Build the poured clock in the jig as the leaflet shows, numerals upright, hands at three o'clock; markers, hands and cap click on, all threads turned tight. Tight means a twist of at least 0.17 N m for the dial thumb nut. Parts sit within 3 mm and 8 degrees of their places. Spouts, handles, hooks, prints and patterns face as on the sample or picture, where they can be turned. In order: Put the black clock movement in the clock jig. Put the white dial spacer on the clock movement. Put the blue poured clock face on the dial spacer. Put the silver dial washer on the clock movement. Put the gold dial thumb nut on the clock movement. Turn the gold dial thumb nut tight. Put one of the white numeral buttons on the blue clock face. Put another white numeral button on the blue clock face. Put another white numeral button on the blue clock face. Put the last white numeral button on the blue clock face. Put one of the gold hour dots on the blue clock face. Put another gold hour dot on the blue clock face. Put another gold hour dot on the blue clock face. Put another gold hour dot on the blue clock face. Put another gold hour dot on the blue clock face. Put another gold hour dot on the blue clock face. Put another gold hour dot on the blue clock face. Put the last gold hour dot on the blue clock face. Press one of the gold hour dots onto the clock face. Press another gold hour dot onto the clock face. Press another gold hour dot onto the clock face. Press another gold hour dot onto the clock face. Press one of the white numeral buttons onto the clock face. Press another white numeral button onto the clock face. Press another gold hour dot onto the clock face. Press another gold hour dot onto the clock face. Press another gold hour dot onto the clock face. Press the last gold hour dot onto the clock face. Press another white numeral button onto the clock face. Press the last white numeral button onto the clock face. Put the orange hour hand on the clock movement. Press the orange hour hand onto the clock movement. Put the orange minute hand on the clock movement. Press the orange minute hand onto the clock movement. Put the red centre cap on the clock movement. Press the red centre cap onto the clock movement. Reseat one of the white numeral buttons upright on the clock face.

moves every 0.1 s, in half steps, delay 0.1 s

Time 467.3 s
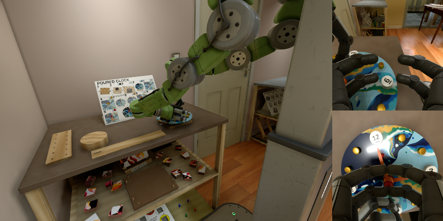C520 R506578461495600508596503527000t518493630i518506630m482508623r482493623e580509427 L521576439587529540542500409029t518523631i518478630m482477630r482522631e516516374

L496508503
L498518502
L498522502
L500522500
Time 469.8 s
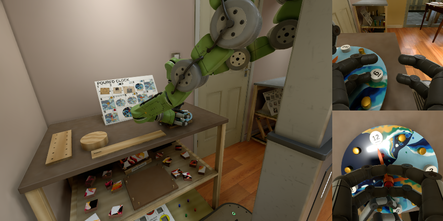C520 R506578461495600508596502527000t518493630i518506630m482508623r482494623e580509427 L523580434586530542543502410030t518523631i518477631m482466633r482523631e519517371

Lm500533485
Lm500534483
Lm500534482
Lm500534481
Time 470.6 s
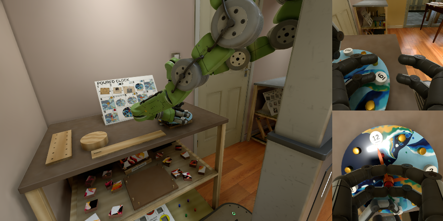C520 R506578461495600508596503527000t518493630i518506630m482508623r482493623e580509427 L523578435586529542543503410030t518523631i518477631m482473632r482523631e519517371

L499506508
L496506511m500524483
L497506505m500520485
L500504498m500516488
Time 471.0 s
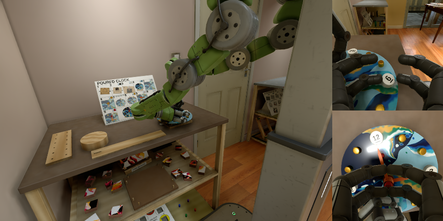C520 R506578461495600508596503527000t518493630i518506630m482508623r482493623e580509427 L522579439586529541542502409030t518523631i518477631m482486627r482523631e516517374

Lm500512492
Lm500502498
Lm500489508
Lm500483511
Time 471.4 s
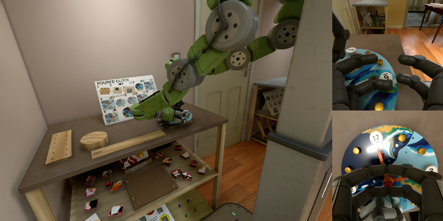C520 R506578461495599509596503527000t518493630i518506630m482508623r482493623e580509427 L522579438586529541543501409030t518523631i518477631m482500616r482523631e516517374

Lm500479512
L499504506m500479512
Lm500480511
Lm500489506
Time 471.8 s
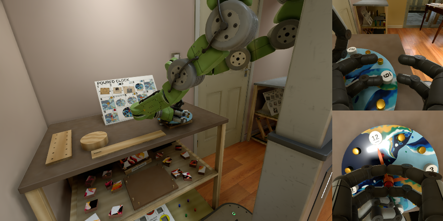C520 R506578461495600509596502527000t518493630i518506630m482508623r482493623e580509427 L521579438586530541543500410030t518523631i518477631m482485624r482523631e516517374

Lm500500501
Lm500505499
R514546496 L499504504
R512528496 L501504508m500503499
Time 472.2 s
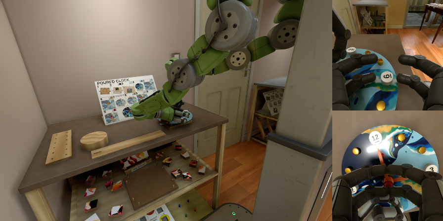C520 R506578461495600508596503527000t518493630i518506630m482508623r482493623e580509427 L522579439586529541543500410030t518524631i518477631m482474632r482523631e516517374

R510510497 L503506510
R506498497 L503506506
R504488497 L502504502
R504484497
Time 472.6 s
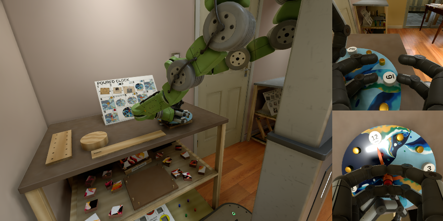C520 R507577461497600509596501527000t518493630i518506630m482506628r482494628e580509427 L522580440587529541543500410030t518523631i518477631m482477631r482523631e516517374

R504484497 L504500497
R504492497
hold
L502502500
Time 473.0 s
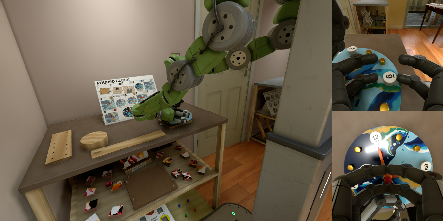C520 R507574461497599510596500527000t518493630i518506630m482506630r482494630e581508426 L522580440587529541543500410030t518523631i518477631m482477631r482523631e516517374

Lt500497500i500503500m500504500r500497500
Lt500495500i500505500m500505500r500495500
Li500505500m500505500
Lt500496500i500504500m500504500r500501500
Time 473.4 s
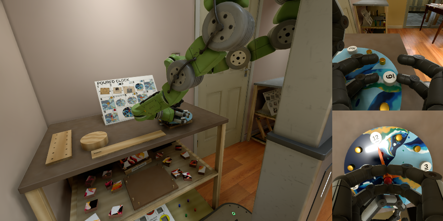C520 R507574461497599510596500527000t518493630i518506630m482506630r482494630e581508426 L522581440587529541543500410026t518521631i518479631m482479631r482522631e516517375

Lm500503500r500501500
Lt500497497i500508496m500508496r500491496
Lt500491493i500517489m500518489r500479489
Lt500486490i500523484m500523484r500473483
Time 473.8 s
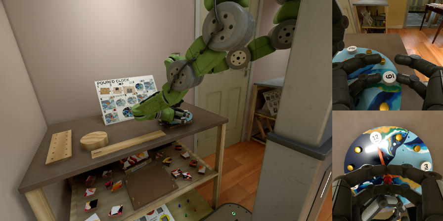C520 R507574461497599510596500527000t518493630i518506630m482506630r482494630e581508426 L522581440586529541543500410017t518517631i518484630m482484630r482521631e516517375

Lt500491494i500515491m500518488r500478487
Lt500507505i500487509m500497503r500498502
hold
Lt500506505m500497503
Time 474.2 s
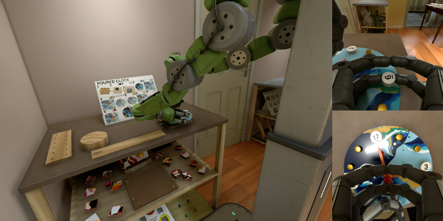C520 R507574461497599510596500527000t518493630i518506630m482506630r482494630e581508426 L522581440586529541543500410000t518510625i518496623m482485629r482518629e516517374

hold
L504498499m500498501r500496499
L504490501i500499500r500495499
Rr500502499 L502482502
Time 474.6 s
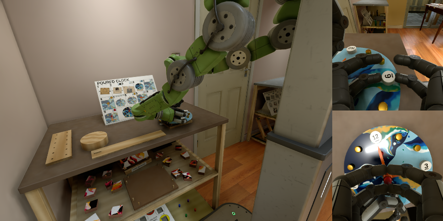C520 R507574461497599510596500527000t518493630i518506630m482506630r482494630e581508426 L522580440586529541543500410017t518516630i518484631m482483631r482519632e516517374

L502478500m500501500
L502478500m500502499r500496498
hold
Rm500498499 L504496497m500503498r500497498
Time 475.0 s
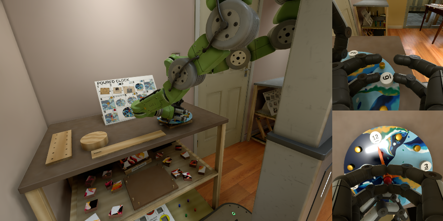C520 R507574461497599510596500527000t518493630i518506630m482506630r482494630e581508426 L522576440586529541543500410017t518516630i518483631m482481632r482517632e518516373

Lm500504498
hold
Lm500505498
Lr500497498
